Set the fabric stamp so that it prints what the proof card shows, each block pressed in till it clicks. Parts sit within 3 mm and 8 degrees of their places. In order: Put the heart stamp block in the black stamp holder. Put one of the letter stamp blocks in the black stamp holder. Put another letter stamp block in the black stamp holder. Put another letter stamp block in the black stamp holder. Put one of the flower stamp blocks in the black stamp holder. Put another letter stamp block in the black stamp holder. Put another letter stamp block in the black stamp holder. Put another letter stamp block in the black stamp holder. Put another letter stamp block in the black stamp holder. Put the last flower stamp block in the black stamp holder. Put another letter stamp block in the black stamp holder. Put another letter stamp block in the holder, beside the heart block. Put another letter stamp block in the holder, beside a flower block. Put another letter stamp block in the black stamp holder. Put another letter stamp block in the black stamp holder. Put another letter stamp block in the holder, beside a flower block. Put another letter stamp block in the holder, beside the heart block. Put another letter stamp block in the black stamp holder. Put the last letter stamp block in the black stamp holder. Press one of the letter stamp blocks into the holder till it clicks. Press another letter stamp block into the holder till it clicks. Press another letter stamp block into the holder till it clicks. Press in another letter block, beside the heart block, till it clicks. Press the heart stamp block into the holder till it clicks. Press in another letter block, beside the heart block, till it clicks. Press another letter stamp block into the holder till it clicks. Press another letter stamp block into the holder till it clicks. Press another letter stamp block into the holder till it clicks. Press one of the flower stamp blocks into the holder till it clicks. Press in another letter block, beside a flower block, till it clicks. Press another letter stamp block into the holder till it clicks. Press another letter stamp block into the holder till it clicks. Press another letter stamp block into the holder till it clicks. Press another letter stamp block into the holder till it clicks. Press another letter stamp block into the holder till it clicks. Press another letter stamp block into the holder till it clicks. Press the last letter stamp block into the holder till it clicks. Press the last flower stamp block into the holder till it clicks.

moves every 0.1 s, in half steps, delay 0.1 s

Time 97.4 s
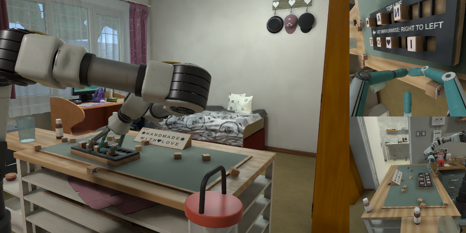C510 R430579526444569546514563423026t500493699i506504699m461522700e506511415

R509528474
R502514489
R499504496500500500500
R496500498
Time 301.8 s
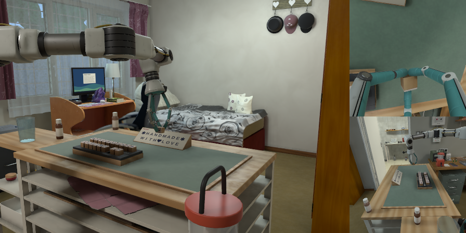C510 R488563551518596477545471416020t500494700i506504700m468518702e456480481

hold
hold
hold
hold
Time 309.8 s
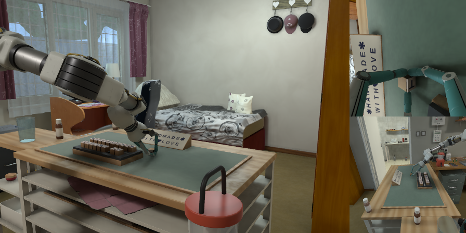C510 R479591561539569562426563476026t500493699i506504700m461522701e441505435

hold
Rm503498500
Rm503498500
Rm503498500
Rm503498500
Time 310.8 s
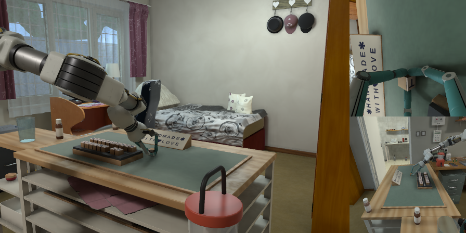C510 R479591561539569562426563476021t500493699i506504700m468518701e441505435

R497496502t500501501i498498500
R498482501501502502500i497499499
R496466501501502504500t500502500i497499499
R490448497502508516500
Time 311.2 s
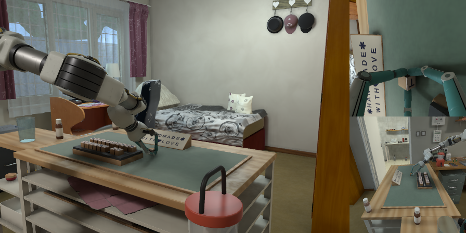C510 R479590562539569562426563477020t500493700i506503700m469518702e441505434

R481434494503516532500t500501500i497500499
R467428489503530552500i498500499
R452428485502540572500t500500499i499500499
R440434481499550584500e504470499
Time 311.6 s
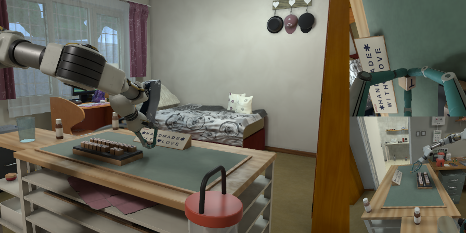C510 R476581560532574559414549486020t500493700i506503700m469518702e442499433

R430444478496556594500i499499499e503486500
R428456478490562596500e507496510
R428464478485566597500e510502517
R428472478479568594500i498499500
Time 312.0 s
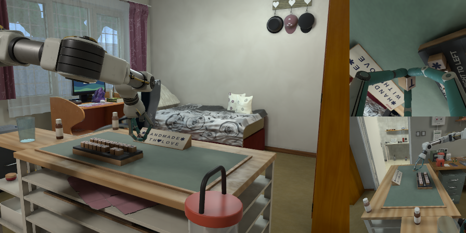C510 R465574556509586550401502514020t500493699i506503699m469518702e442494433

R428476478473570593500
R427484476466570590500
R424488476461570587500e520492535
R420492474455568581500e521494539
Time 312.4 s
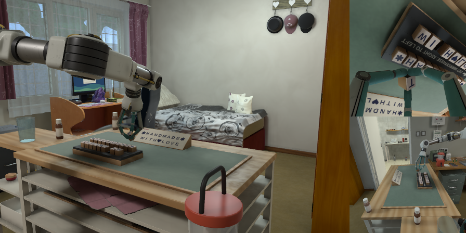C510 R453571551482590538423462551020t500493699i506503700m469518702e445492436

R419498472453564575500
R421502473455554564500
R428508475461544552500
R443516479471530535500
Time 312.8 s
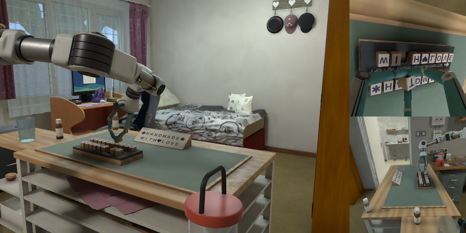C510 R439571546457586527462456582020t500493699i506503700m469518702e447491441

R461522486482518523500e504508509
R477518492
R488512497496504505500
hold
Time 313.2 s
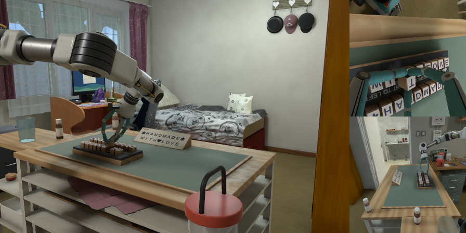C510 R433574543449583523477461589020t500493699i506503700m469518702e448491442

hold
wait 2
R496506501500504497500
R496516501503506493500
R494524499
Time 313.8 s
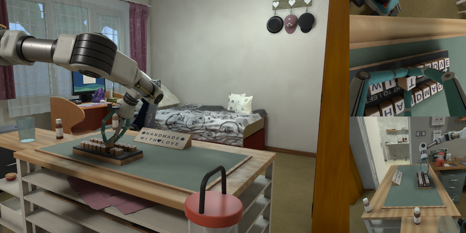C510 R432575543449583523478461589020t500493699i506503700m469518702e448491442

R496526498501504494500
R496522498
R496516501
R494510502
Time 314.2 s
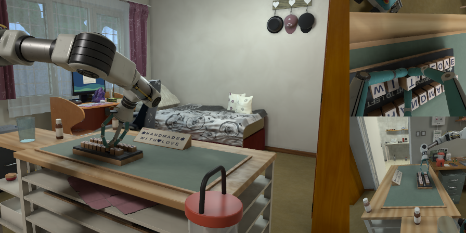C510 R432579543452584525479461590020t500493699i506503700m469518702e447491441

R493506505
R495502506
R499502506503500500500
R500504500512500503500e487532482
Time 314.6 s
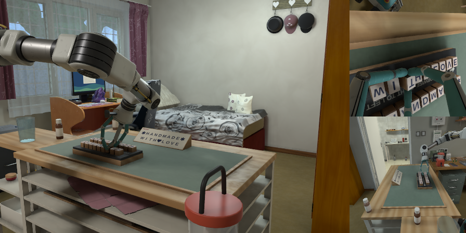C510 R432580544452584525479461590020t500493699i506503700m469518702e448491442

R503510493525500507500
R504516485537500510500t500501500i499501500
R503520483541500513500t500502500
R502516489531502509500i498502499
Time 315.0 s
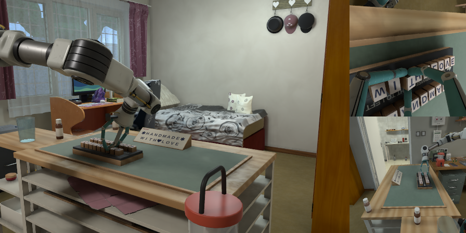C510 R432581543450580533480452586020t500493699i506502700m470518702e444496437

R499510496519502506500i497503499
hold
Ri497501499
hold
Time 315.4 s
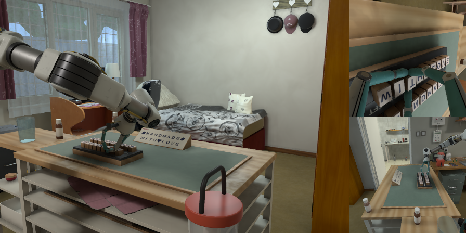C510 R432583542447572544483440578020t500494700i506504699m470518702e439504431

hold
Rt500499500i499498501m495503501
hold
Ri499497500m495503500
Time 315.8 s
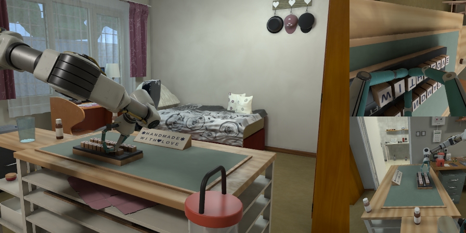C510 R432583542446572544483439578020t500494699i506504699m469519703e439504430

Ri498498499
Rt500501500i497500499
Ri498501499m498501499
Rt500502500i499501500m498501499
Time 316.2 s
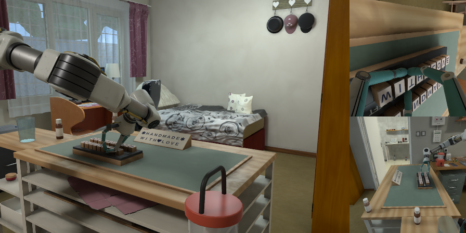C510 R432583543447572544483440578024t500492700i506502700m464522703e439504430

Rt500502499
Rt500503499m500500499
hold
hold
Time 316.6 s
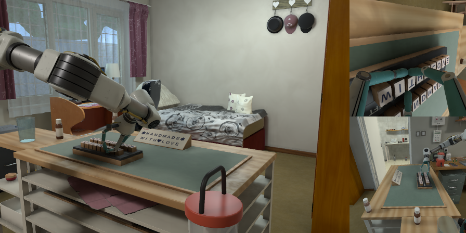C510 R432583543447572544483440578025t500494699i506503700m462522702e439504430

R496482498t500501500
R493464497500496497500
R493442497506486488500t500500499i500499500e501482494
R493428500514470475500t500499500m499500499e502480496
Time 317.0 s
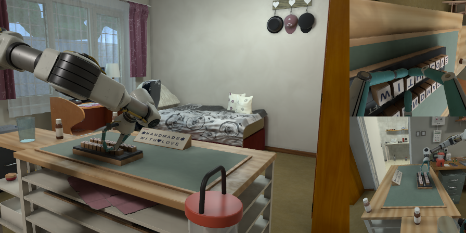C510 R432581542447572544483440578024t500494700i506504700m463522701e439503430

R492428503526444457500e506480501
R490432507535420438500m499500499e511482512
R489440513539400428500e517484520
R489448515540388425500e522488531
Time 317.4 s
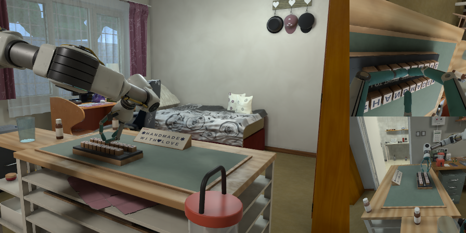C510 R432571542451577540455437564026t500493700i506503700m462522700e439499429

R489452515536382427500e527484537
R488458518533378430500e530486545
R487460519530376432500e532480551
R485462523525374435500e534478554
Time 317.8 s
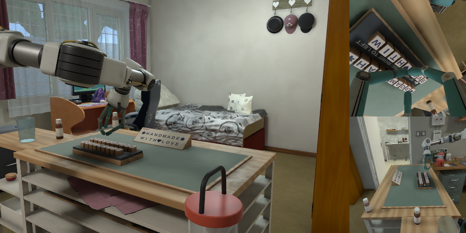C510 R431564544462587531410457508026t500493700i506503700m462522700e442497433

R483464524520370439500e537476565
R480468527516368444500e537478572
R481470531512364447500e538478584
R480474534507364451500e537478589
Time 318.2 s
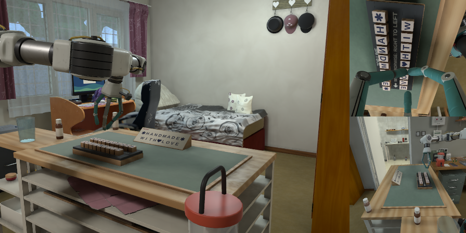C510 R430560546475595521419491442026t500493700i506503700m462522700e447493442

R478476538503362456500e535476598
R475482540498362460500e533472604
R474488543493370466500e530476607
R474494543492384471500
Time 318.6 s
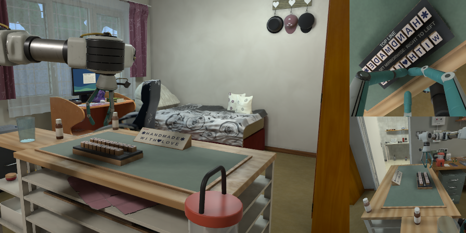C510 R428556551488599510479507403026t500493700i506503700m462522700e453489457

R478498538490408480500
R483502527492434486500
R489504515494462492500
hold
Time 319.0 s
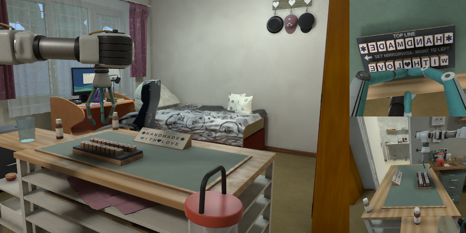C510 R426556557498600501534502406026t500493700i506503700m462522700e456486472

hold
R497498500500498500500
hold
hold
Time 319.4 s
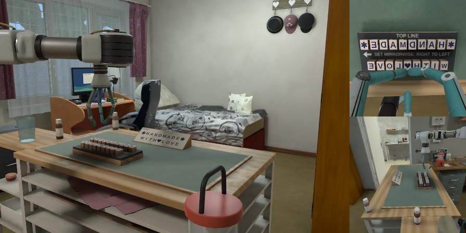C510 R425557558500600500541500409026t500493700i506503700m462522700e456486474

R496496498m510494500
Rm505497502
Rm505497502
Rm506497501
Rm508495500
